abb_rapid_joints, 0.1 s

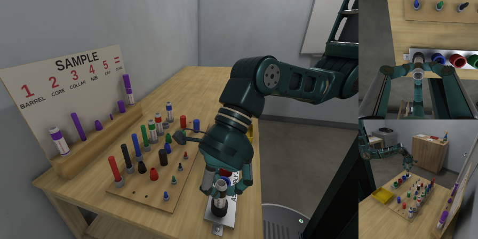R joints -44 -2 109 13 -68 161, 313 262 84, 1 1 -100, -45 -89 -2, 18, tips 0 -17 151, 15 9 151, -15 8 151. Torso joints 805. Base. Camera 289 520 406, 35 -79 -50, -93 -36 -6
MoveAbsJ [-44.4,-2.1,109.2,13.1,-68.5,160.6], vmax, fine, tool0;
g_MoveTo 17.8;
Set_thumb [0.0,-17.1,151.1];
Set_index [15.1,8.7,151.0];
Set_middle [-14.7,8.5,151.1];
Set_torso [805.5];
Set_base [0.0,0.0,0.0];

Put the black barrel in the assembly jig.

MoveAbsJ [-44.6,-2.2,106.8,13.0,-66.8,160.3], vmax, fine, tool0;
g_MoveTo 26.7;
Set_thumb [0.0,13.5,131.3];
Set_index [-22.9,-13.2,117.6];
Set_middle [22.9,-13.5,117.6];
Set_torso [804.4];
Set_base [0.1,0.0,0.0];
